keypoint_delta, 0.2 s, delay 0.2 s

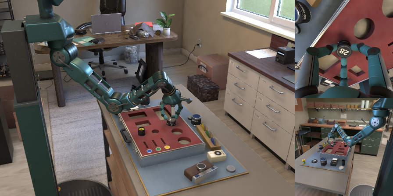R 113 789 1327, 0 100 0, -83 0 -56, 42, tips 0 -29 152, 26 15 152, -25 14 153. Base. Camera 885, -1 45 89, 100 1 0

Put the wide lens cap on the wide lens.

R500485500504501502496500497t500498500i501501500m499501500 B500500500
